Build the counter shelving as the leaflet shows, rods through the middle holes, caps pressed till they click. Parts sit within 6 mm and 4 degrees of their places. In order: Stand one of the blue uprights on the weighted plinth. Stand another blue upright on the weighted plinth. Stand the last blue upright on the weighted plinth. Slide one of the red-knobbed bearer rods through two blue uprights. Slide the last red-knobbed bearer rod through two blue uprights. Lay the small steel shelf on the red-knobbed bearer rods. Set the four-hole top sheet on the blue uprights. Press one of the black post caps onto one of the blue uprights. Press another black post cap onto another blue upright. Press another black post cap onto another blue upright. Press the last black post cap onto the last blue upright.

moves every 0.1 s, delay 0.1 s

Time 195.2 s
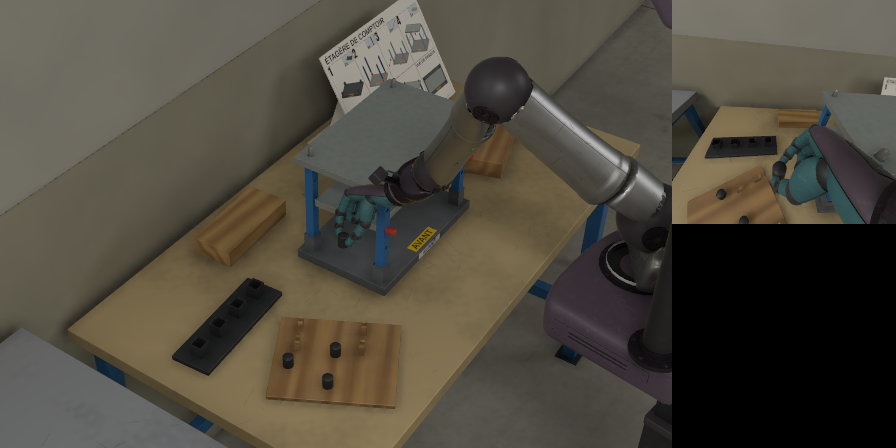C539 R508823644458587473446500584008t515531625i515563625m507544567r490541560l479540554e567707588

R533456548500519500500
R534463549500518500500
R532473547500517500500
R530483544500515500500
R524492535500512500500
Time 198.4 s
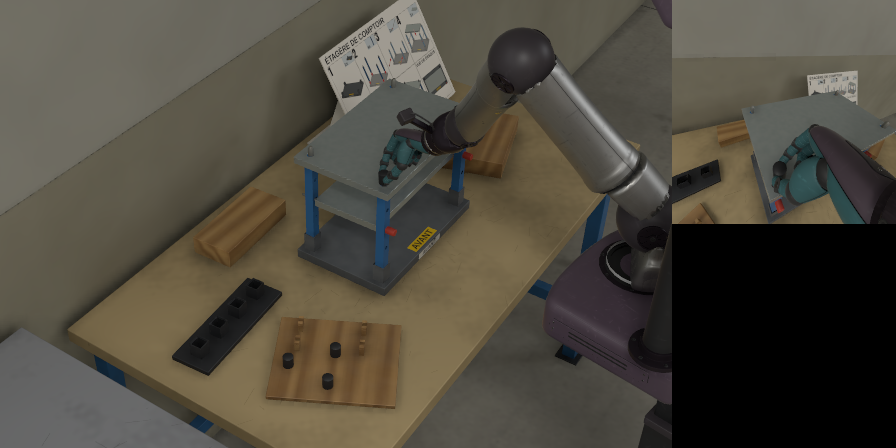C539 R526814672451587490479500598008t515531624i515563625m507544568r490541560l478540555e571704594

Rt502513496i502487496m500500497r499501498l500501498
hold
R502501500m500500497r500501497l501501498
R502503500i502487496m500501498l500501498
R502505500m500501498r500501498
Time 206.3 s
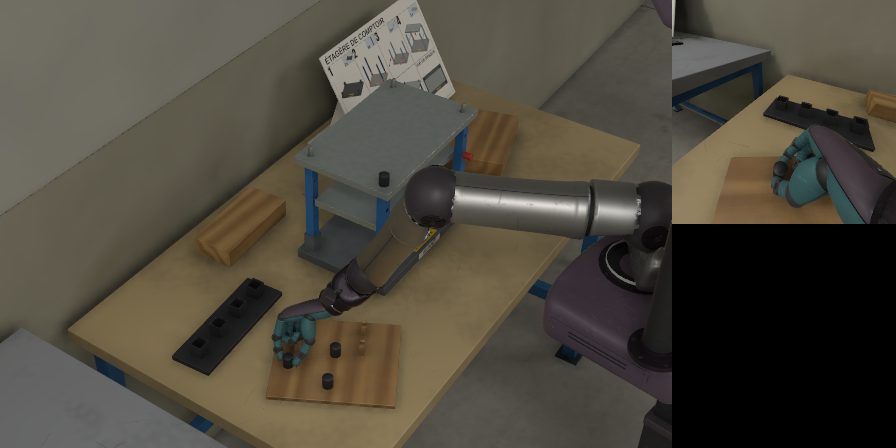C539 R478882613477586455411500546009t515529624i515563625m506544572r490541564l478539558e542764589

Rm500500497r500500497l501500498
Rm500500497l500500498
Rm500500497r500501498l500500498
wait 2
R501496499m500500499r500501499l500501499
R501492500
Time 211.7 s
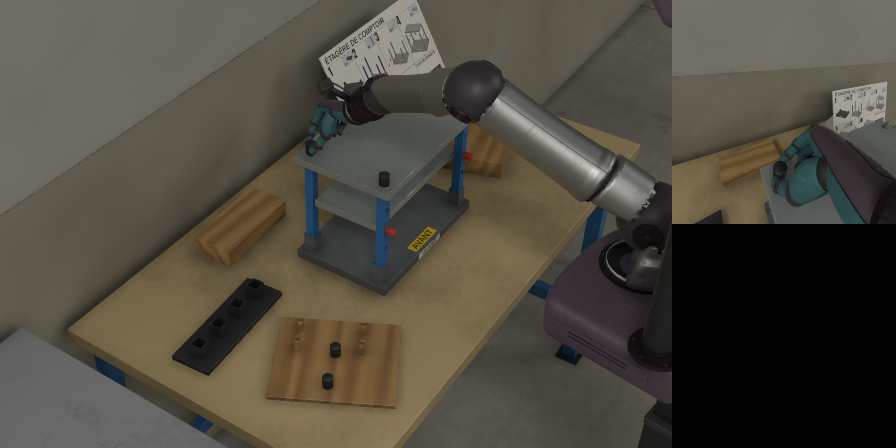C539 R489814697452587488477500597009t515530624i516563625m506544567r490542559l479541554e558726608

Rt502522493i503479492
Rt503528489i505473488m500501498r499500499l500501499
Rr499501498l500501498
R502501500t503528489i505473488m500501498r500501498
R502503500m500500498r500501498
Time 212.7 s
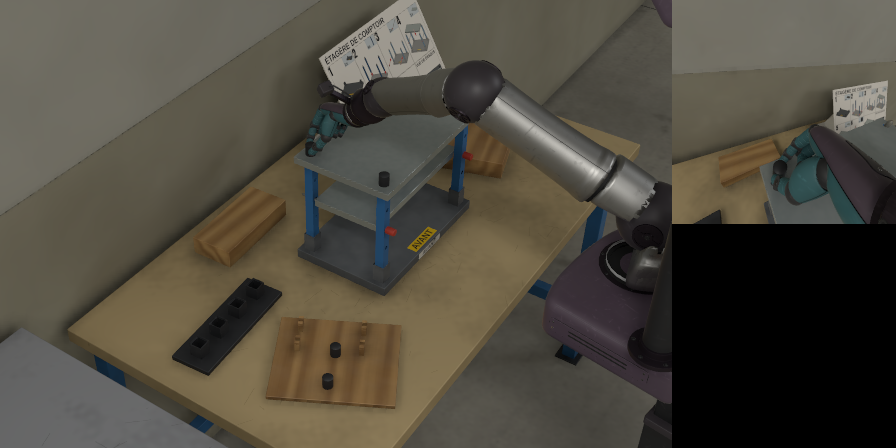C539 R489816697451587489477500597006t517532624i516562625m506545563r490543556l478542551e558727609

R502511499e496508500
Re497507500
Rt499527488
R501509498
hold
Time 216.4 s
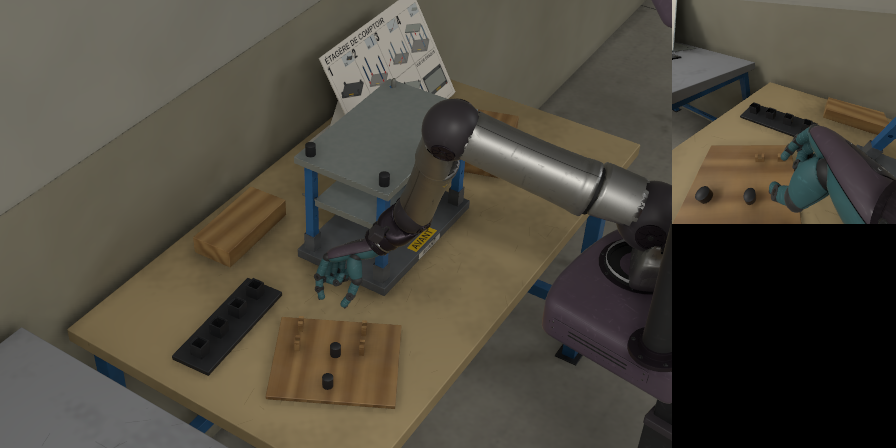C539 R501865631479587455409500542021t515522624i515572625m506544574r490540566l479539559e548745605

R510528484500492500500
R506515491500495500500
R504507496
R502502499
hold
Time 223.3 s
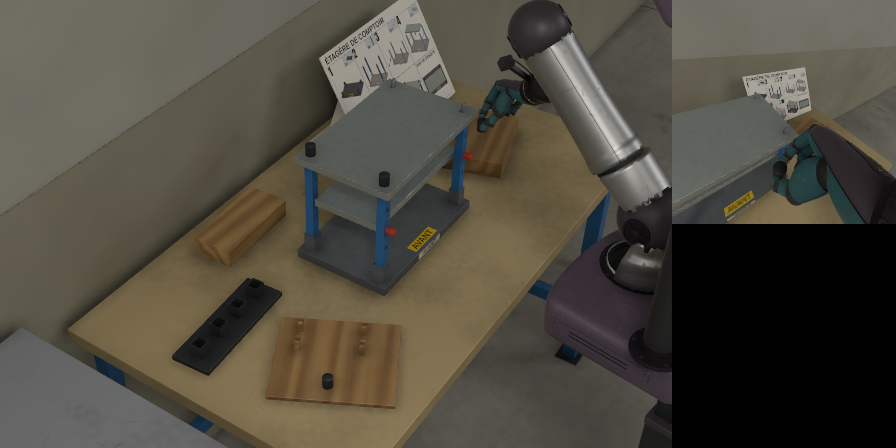C539 R577808716450586498498501600008t516531625i515563626m507544567r490541559l478541553e581711626

R485496557501515500500
R488497544501511500500
R491498531501508500500
R495499517
hold
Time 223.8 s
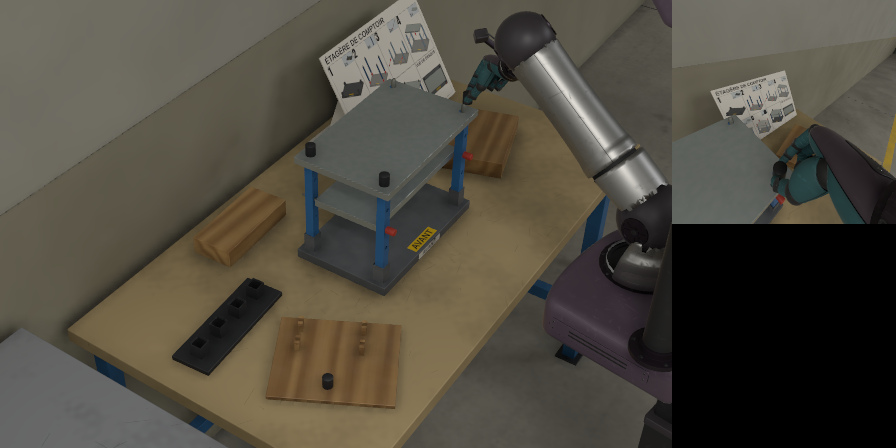C539 R573807735450587507515501599008t516531625i515563626m507544567r490541559l478541553e579718631

Rt500505498i501494498
R500499500
hold
hold
hold
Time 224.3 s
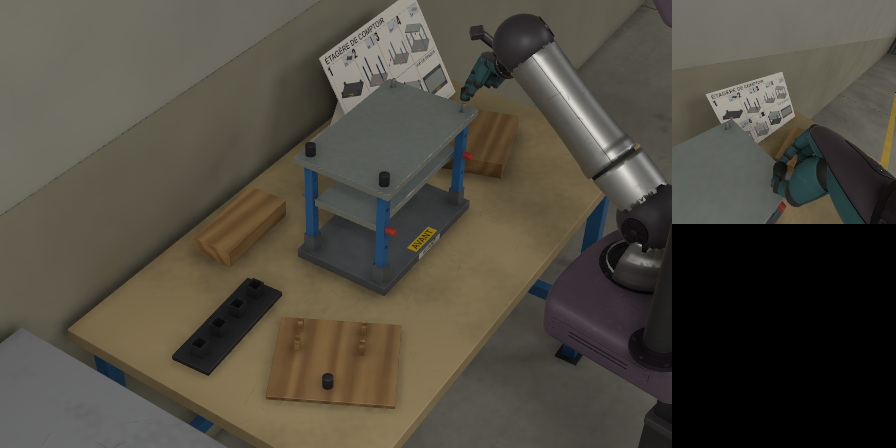C539 R572807737450586508517500599008t516530624i515562625m507544567r490541559l478541553e579719632

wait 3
R500500498
R500502498
R500503498
R500505499
R500506499
R500507499
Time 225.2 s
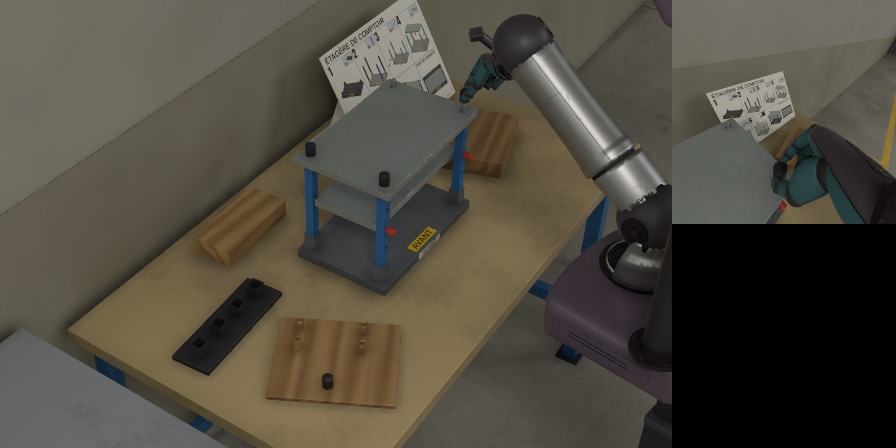C539 R571808737450586508516500599008t516530624i515562625m507544567r490541559l478541553e579719632

R501507499
R501507499
R501507499
R501507499
R501507499
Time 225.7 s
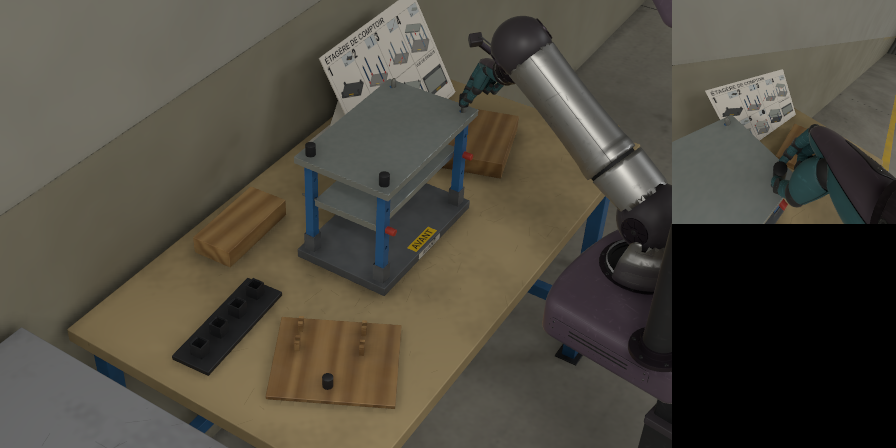C539 R571812737450586508516500599008t516530624i515562625m507544567r490541559l478541553e578721633

R501506499e495506501
R501505499
hold
hold
hold
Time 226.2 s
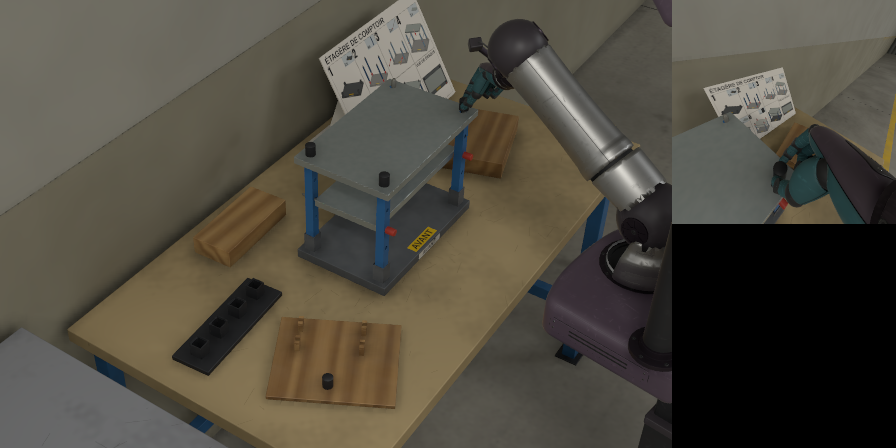C539 R571814737450586508517500599008t515530624i515563625m507544567r490541559l478541553e577722634

hold
Rt501512497i502488496l501499500
Rt502522493i504478492
Rt503528489i505472488m500501498r499501498l500500499
hold
R500501499t504527489i504472487m500500497r500501498l500501498
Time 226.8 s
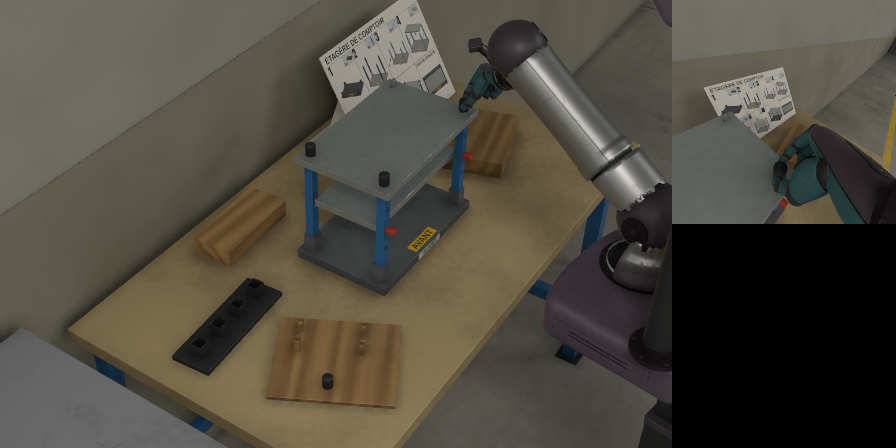C539 R571814737450586508516500599006t514532624i517561625m507544566r490542559l479540553e577722634

R501503499t505527489m500500498r500501498
R501505499
R501507499
R501508499
R501510499
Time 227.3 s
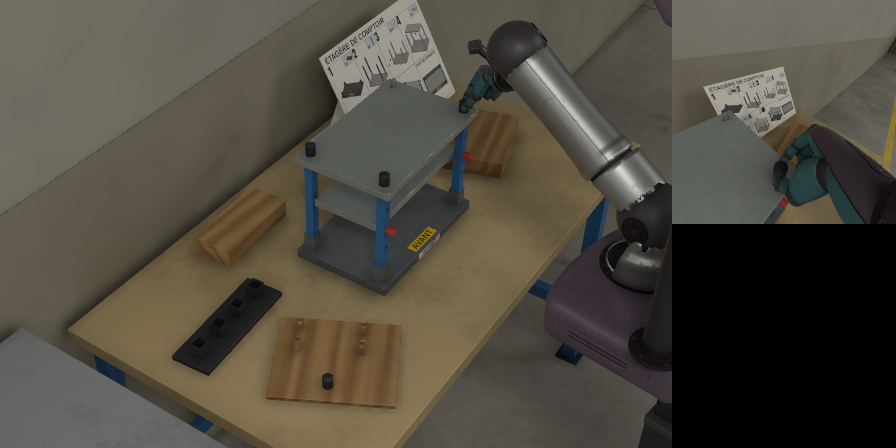C539 R571815737450586508517500599006t515532624i516561625m507545563r490543556l478541551e577723634

R500512499
R500512499
R500512499
hold
hold
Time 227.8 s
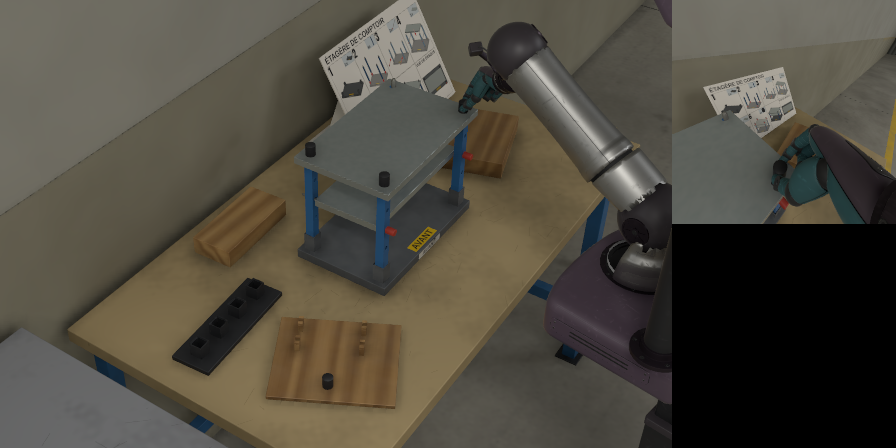C539 R571816737450586509516499599006t517532624i516561625m507545563r490543556l478541551e577724635

hold
R500509498t501521493i503479492
R500507498t500507498i501493498
R500505498t500499500i500501500
R500503498t499497500i499503500
R500499499t499495500i499504500
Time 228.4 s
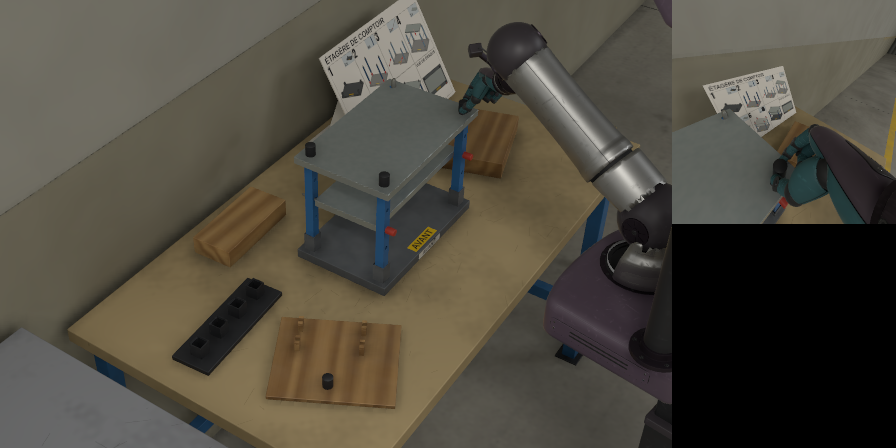C539 R571817737450586508516500599008t518531624i517563625m507545563r490543556l478541551e577724635

R501496498t498491500i499510500m500499505r500499502l500499502
R501493499i499511500m500500506r500498506l500498505
R501489499i499507500m500500506r500499504l500499504
R502481499t499499500i499501500m499500506
R502474499i500498500r500500502l501500502
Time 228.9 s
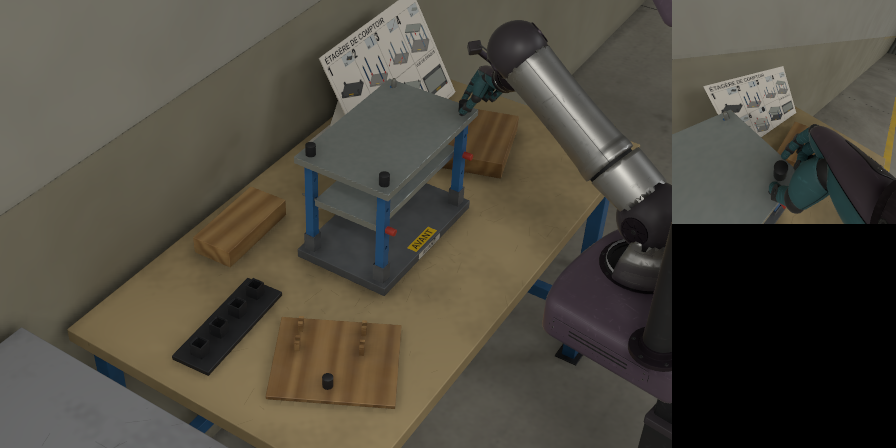C539 R571814737450586508516500599023t516521624i515574625m506544571r490541561l478540556e577722634

R503467499
R504465499m500500502r500500502l500500502
R504469498r500500502l500500502
R504476499r500500502e501491491
R503485499
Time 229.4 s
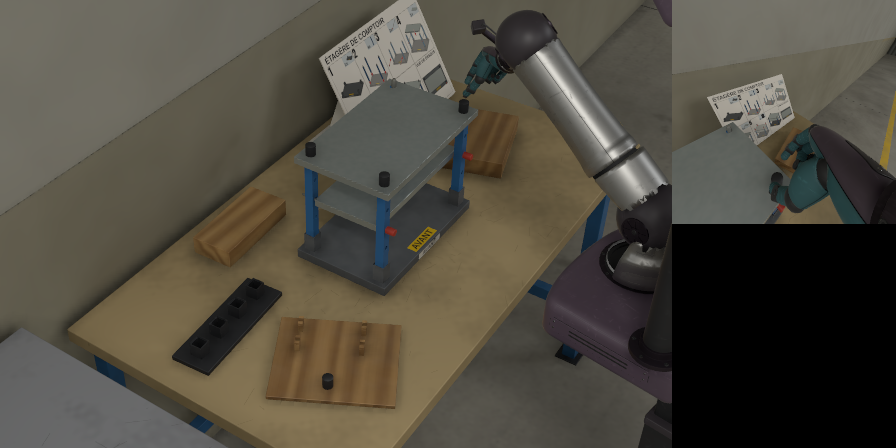C539 R572802737450586508517500599021t515522624i515572625m506544574r490541564l478540559e580716630

Rr500499501
Rr500499501l501499501
hold
Rr500500501
hold
B499496500
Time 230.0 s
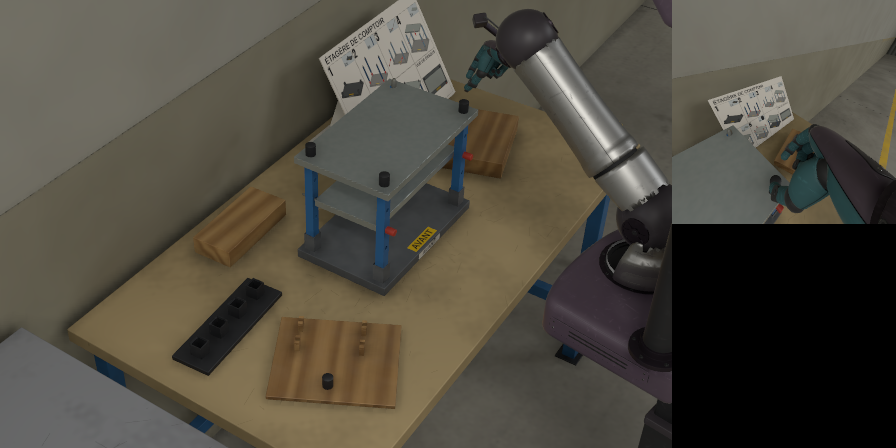C539 R573800737450586508516500599021t515522624i515572625m506544574r490540566l479539560e579715629

B497485500
B494470500
B491456500
B489449500
B489448500
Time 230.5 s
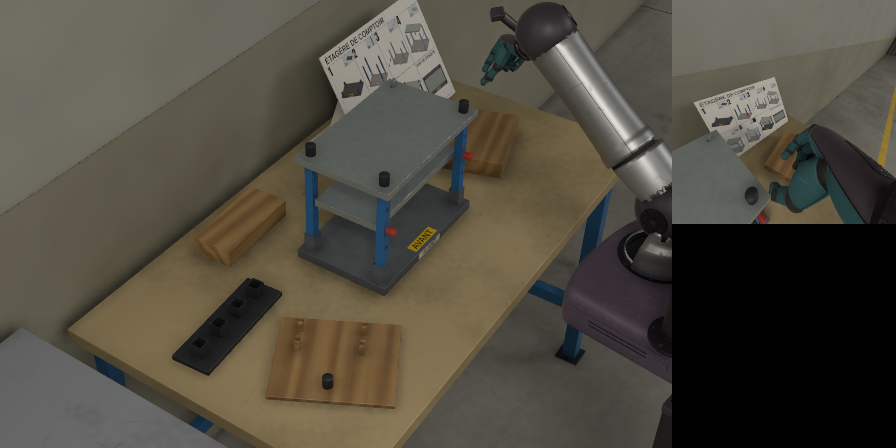C539 R585800745451587508517500599021t515522624i515572625m506544574r490540566l479539560e589715636

B491453500
B493463500
B496478500
hold
hold
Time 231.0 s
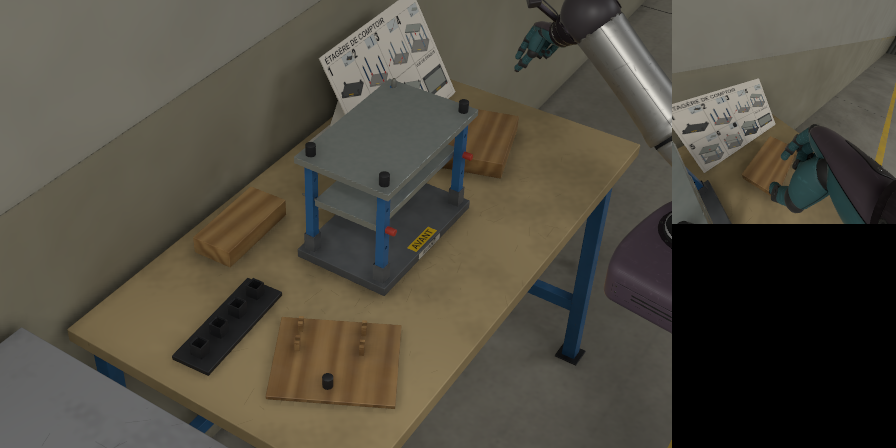C539 R602800758450586508516501599021t515522624i515572625m506544574r490540566l479539560e608715649

hold
hold
hold
hold
hold
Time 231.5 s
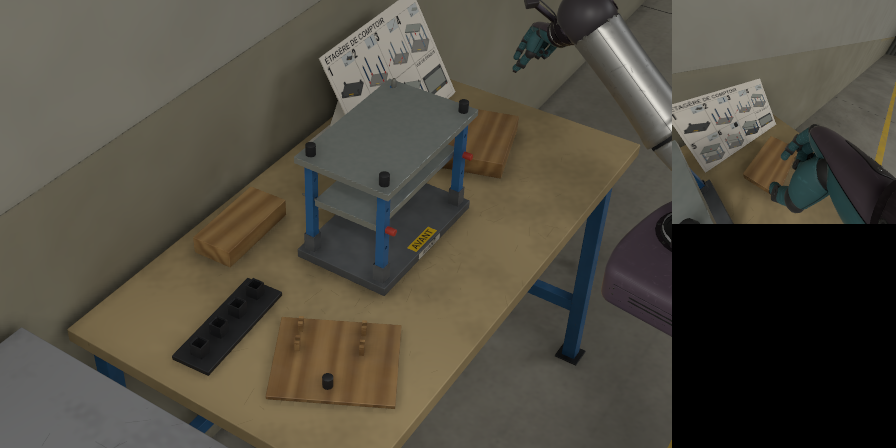C539 R601800757450586508516500599021t515522624i515572625m506544574r490540566l479539560e608715649

R500499499
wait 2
R499502494500499500500
R495505487500497500500
R489510475500494500500
R484514464500492500500
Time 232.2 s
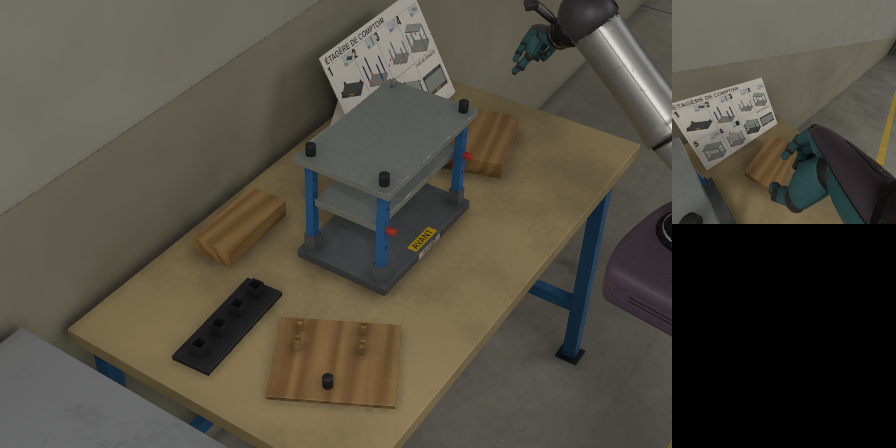C539 R600801755450587507515500599021t515522624i515572625m506544574r490540566l479539560e608715648

R478520452500489500500e494492483
R474524444500487500500e491493480
R471526439500485500500e488496479
R470527437500485500500
R471528437500485500500
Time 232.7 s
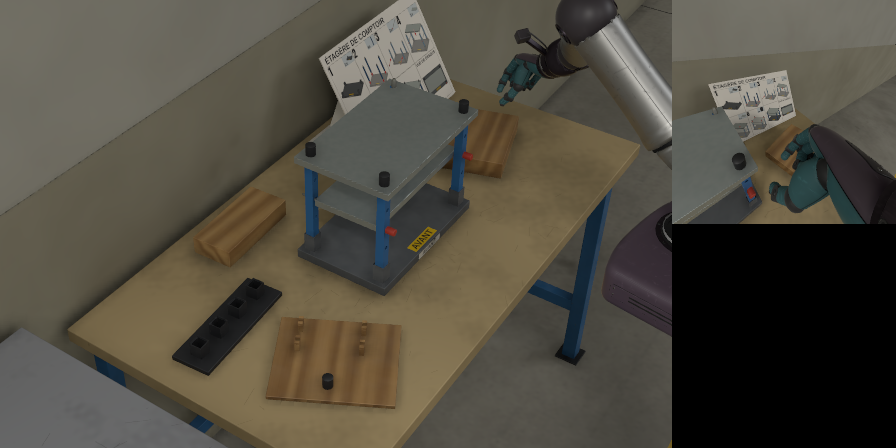C539 R590810734450587499498500600021t515522624i515572625m506544574r490540566l479539560e605711641

R471527437500485500500
R471527437500484500500
R471527437500484500500
R471528437500484501500
R471528437500485501500
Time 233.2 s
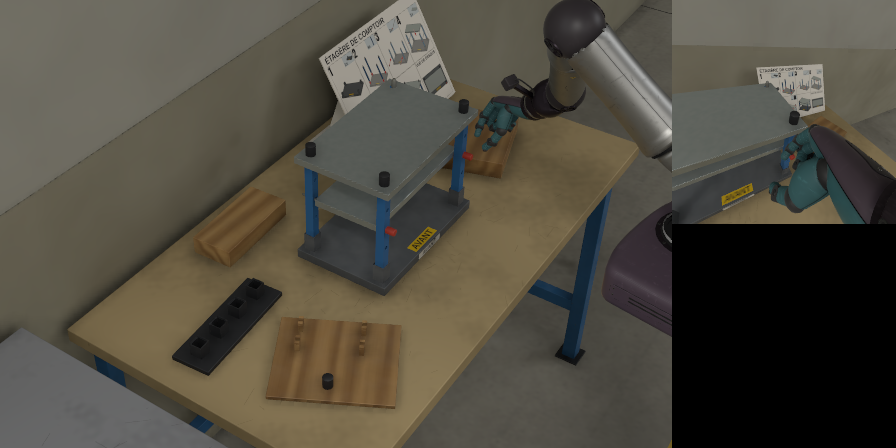C539 R576823706452587488475500597021t515522624i515572625m506544574r490540566l479539560e597713631

R471527437500485500500
R470527437500485500500
R469527438499485500500
R467528439499485500500
R465528442500485500500
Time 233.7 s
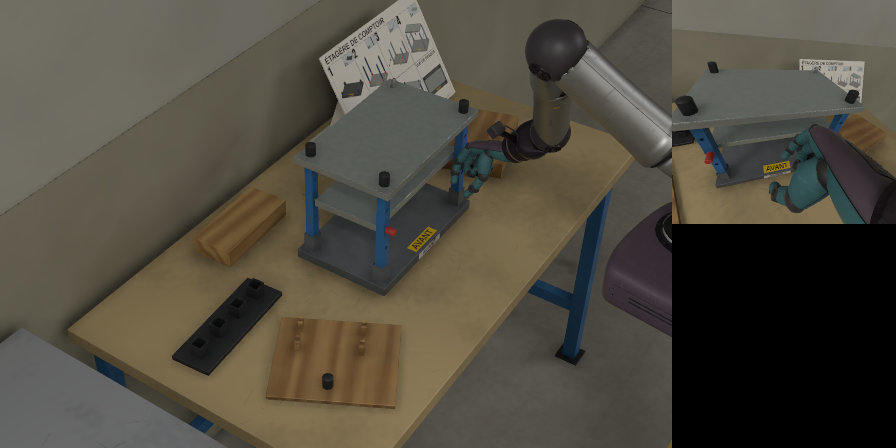C539 R563834680455587477455500589021t515522624i515572625m506544574r490540566l479539560e589718622

R462527443500484500500
R459527445500484501500
R457527447500485501500
R455527447500485500500
R454527448500485500500
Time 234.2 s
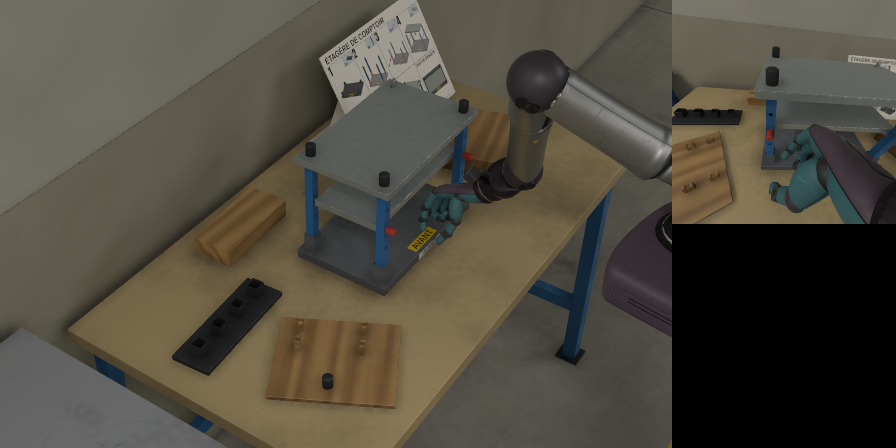C539 R548844660460587469438500579021t515522624i515572625m506544574r490540566l479539560e583725613

R454527447500485500500
R455527448500485500500
R455527448500485500500
R454527447500485501500
R454527447500485501500
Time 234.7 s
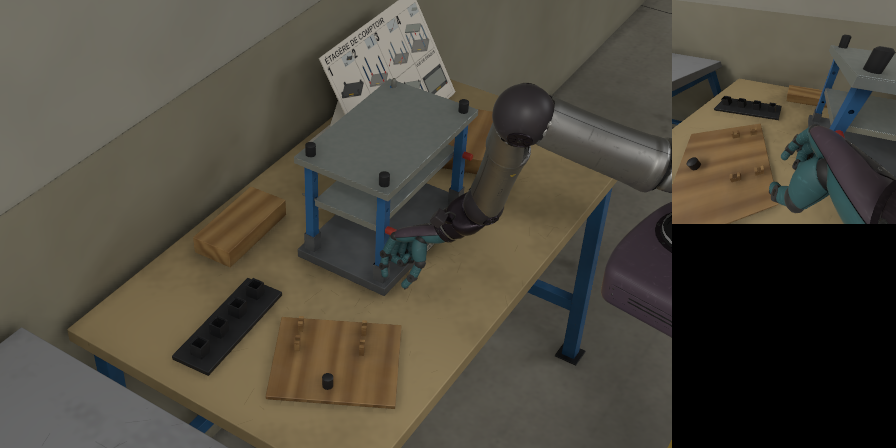C539 R529856638468587462423500564021t515522624i515572625m506544574r490540566l479539560e577734603

R454527447500485501500
R454526448500485500500
R455526448500485500500
R458524452500487500500
R463521458500488501500
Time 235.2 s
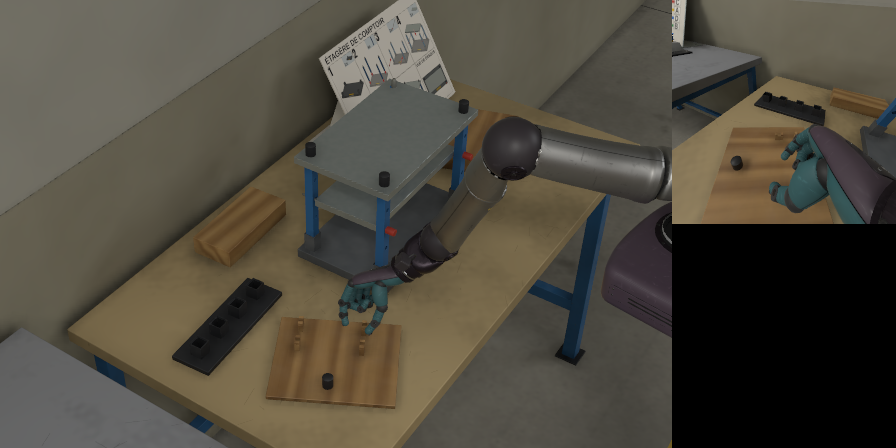C539 R510867617477587455411500546021t515522624i515572625m506544574r490540566l479539560e573745597

R472516467500491501500
R481510477500494501500
R490505487
R496502494500498500500
hold
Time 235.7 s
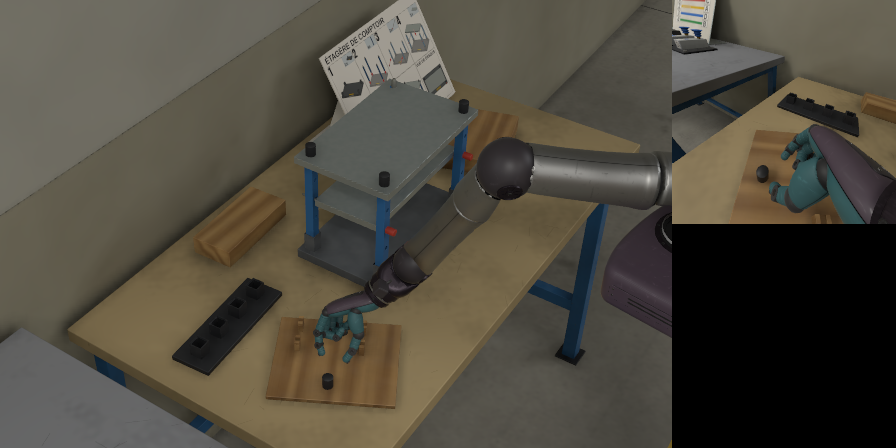C539 R500873606482587453407500536021t515522624i515572625m506544574r490540566l479539560e571754595

hold
R501499500
hold
hold
hold
R501498501
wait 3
R501502497
R499505493
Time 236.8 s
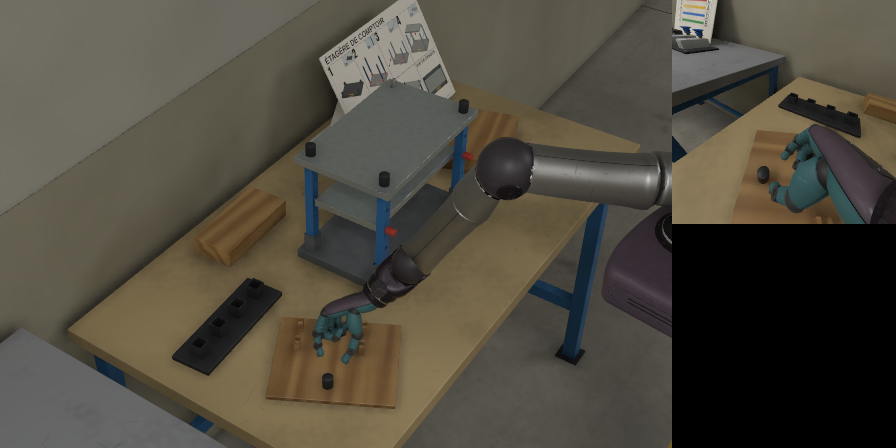C539 R500873606482587453407500536021t515522624i515572625m506544574r490540566l479539560e571754595

R497511488
R495515485
R496518485
R497518487
R498515491
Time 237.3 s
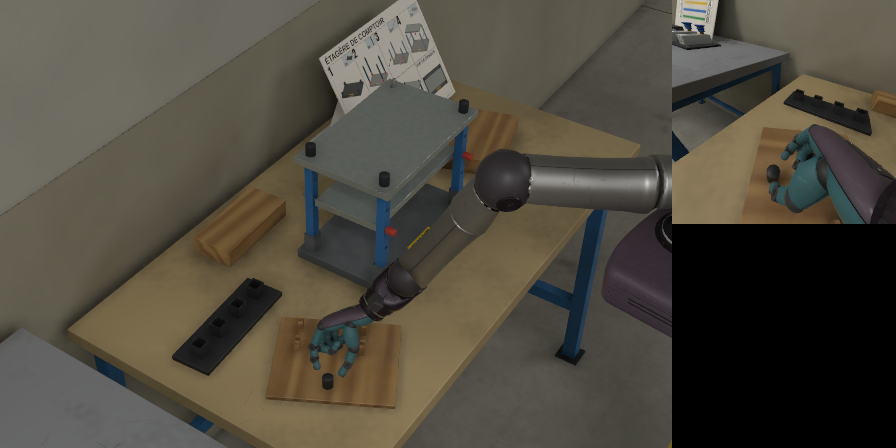C539 R498879600482587453407500536021t515522624i515572625m506544574r490540566l479539560e571760592

R499510494
R500506497
hold
hold
hold
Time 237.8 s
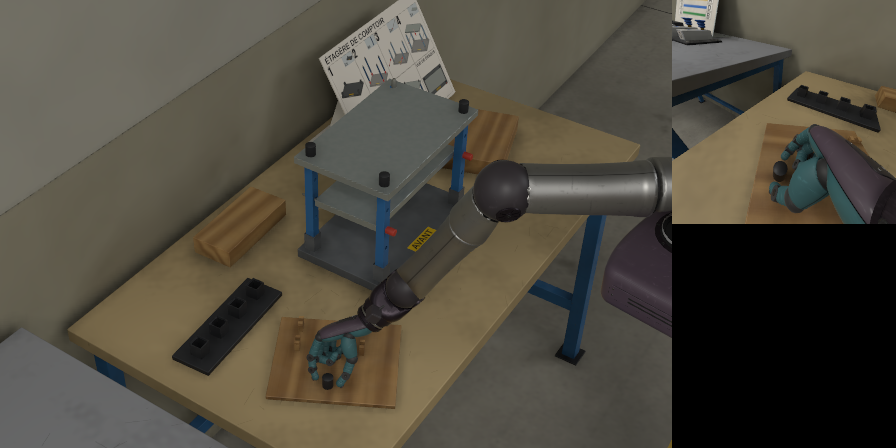C539 R497882599482587453407500536021t515522624i515572625m506544574r490540566l479539560e571763592

hold
Rt500503500i500496500
hold
Rt500503500i500496500
Rt500503500i500496500
hold
Rt500503500i500496500
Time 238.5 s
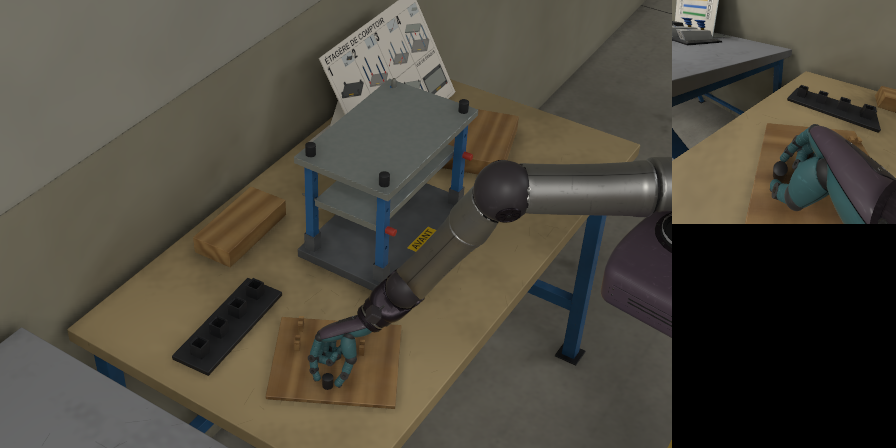C539 R497882599482587453407500536015t515526624i516567625m506544574r490540566l479539560e571763592

Ri500496500
Rt500503500i500496500
Ri500496500
Rt500503500i500496500
Rt499500500i500499500
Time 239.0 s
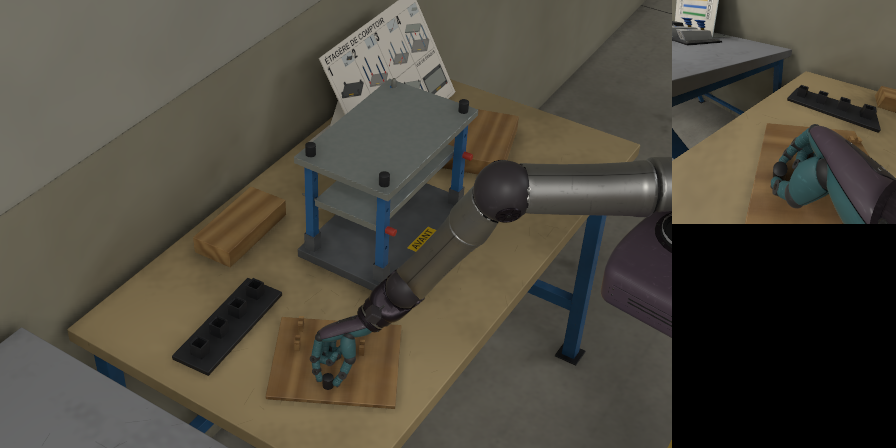C539 R497882599482587453407500536009t515529624i516562626m506544574r490540566l479539560e571763592

Rt500504499i500495498m500500498r500500498l500501498
Rm500500497r500500497l500500497
Rt501506499i501495499m500500497r500500497
Rm500500497r500500497l500500497
Rm500500497r500500497
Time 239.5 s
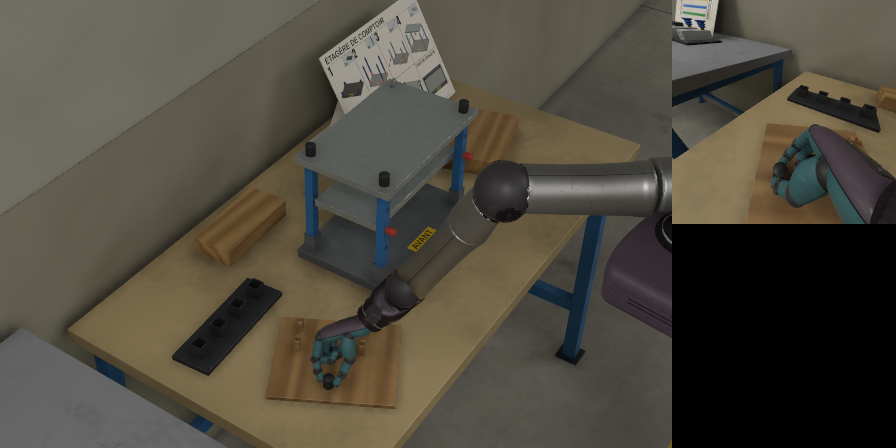C539 R497882599482587453407500536008t515530624i516561625m506544571r490540563l479539557e571763592

Rm500500497l501501498
hold
R501498500t500505499m500500497r500501498l500501499
R501495500
R501491500
R502484500
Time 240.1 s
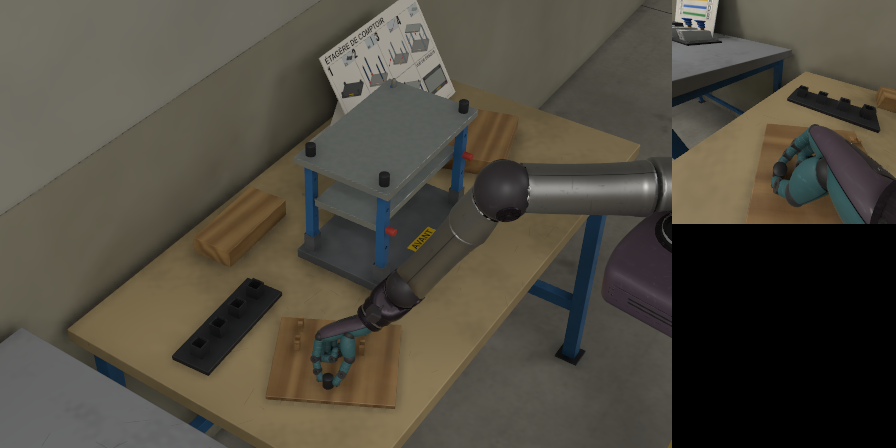C539 R497882599482587453407500536008t515530624i516561626m506544566r490541559l478540554e571763592

R502476502
R503467506500502500500
R504459512500503500500
R507452521500505500500
R509447530500506500500
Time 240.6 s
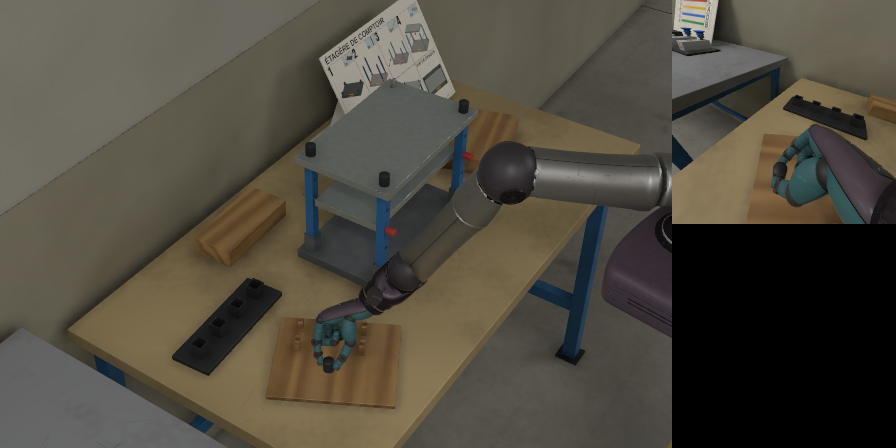C539 R498870601481587454407500538008t515530624i516561626m506544566r490541559l478540554e572753591

R511444538500508500500
R512442542500509500500
R512441544500509500500
R512440545500509500500
R513440545500510500500
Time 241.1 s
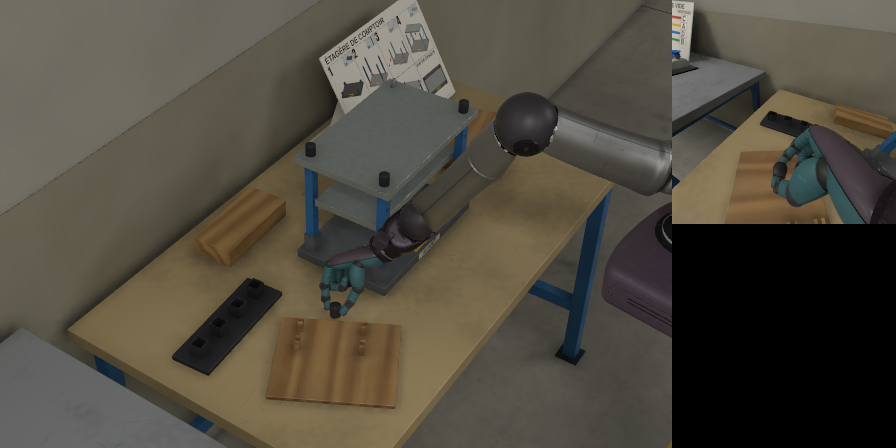C539 R502845619475587457413500549008t515530624i516561626m506544566r490541559l478540554e579730598

R513440546500510500500
R513440545500510500500
R513441546500510500500
R513442546500510500500
R513446548500509500500
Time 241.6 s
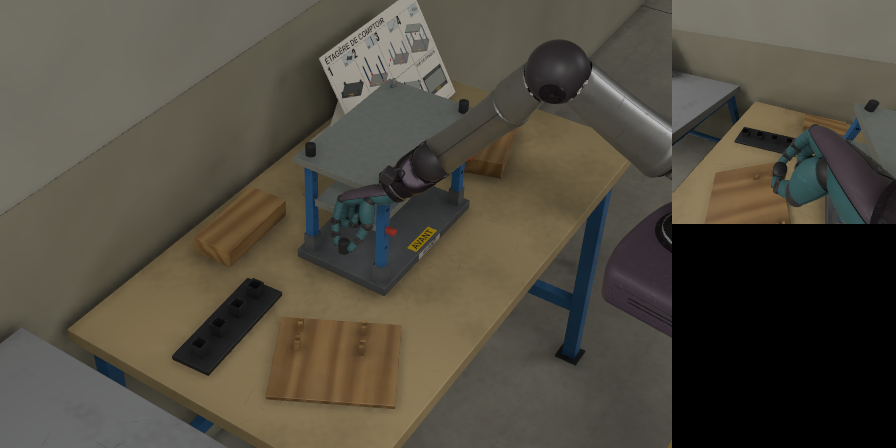C539 R506821637469586461421500561008t515530624i516561626m506544566r490541559l478540554e591712606

R514454552500509500500
R515464557500510500500
R516476563500510500500
R517486567500510500500
R518494571500510500500t501505499r500501500l500500499
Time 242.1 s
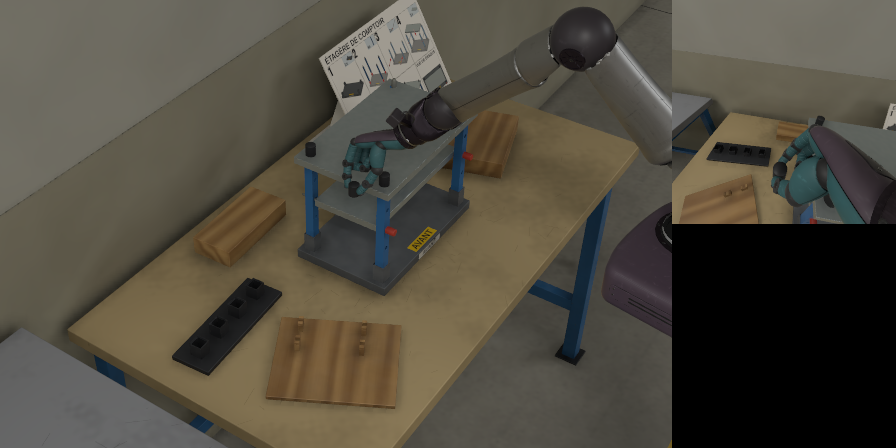C539 R511808658464586465429500571008t515530624i516561626m506544566r490541559l478540554e598705613

R518497572500510500500e494512525
R519498573500510500500e493515526
R519499573500510500500e493517527
R519499573500510500500e494519529
R519499573500510500500e494521531
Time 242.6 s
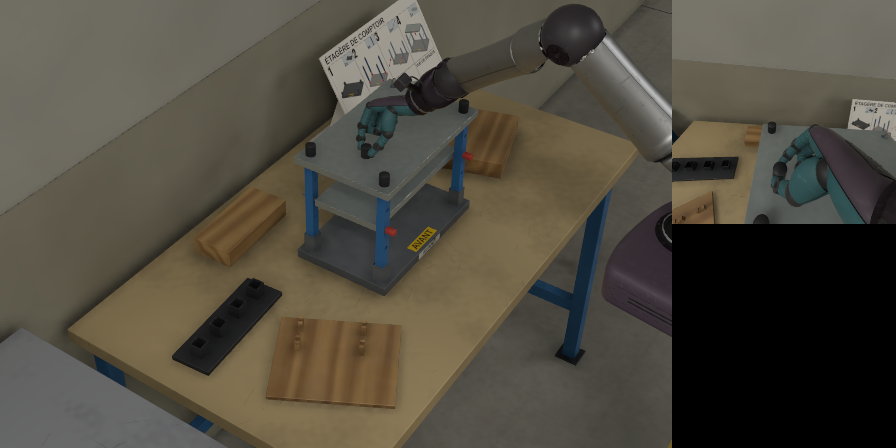C539 R518807688460587470440500580008t515530624i516561626m506544566r490542559l478540553e597710623

R519499573501510500500e495523532
R519499573501510500500e496525533
R519499573501510500500e497528534
R519499573500510501500e498531535
R519499573500510501500
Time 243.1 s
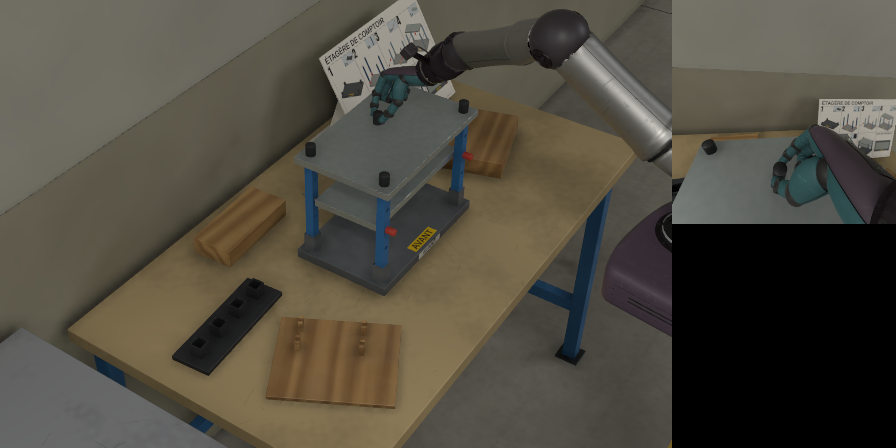C539 R524807718457587476451500587008t515530624i516561626m506544566r490542559l478540553e595719636

R519500572500510501500
R518499572500511500500
R518499571501511500500
R517499566501510500500
R515499558501508501500
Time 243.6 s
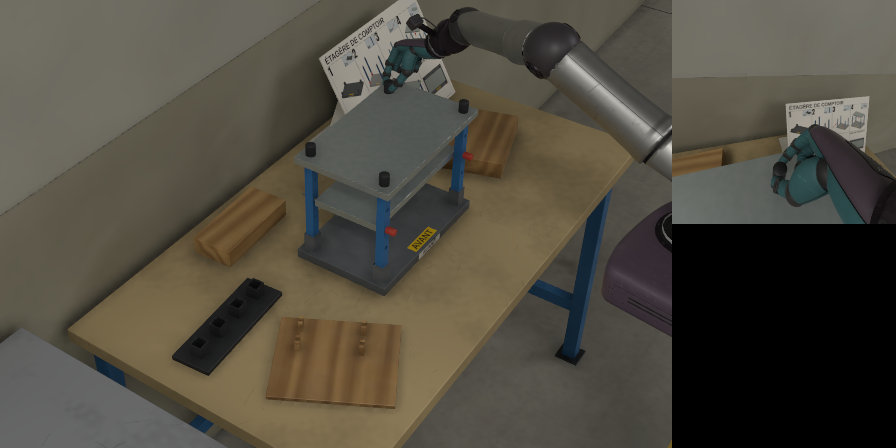C539 R532807750453587483465500594008t515530624i516561626m506544566r490542559l478540553e597737655

R512500544500506501500
R509500531500504501500
R505499517500503500500
hold
hold
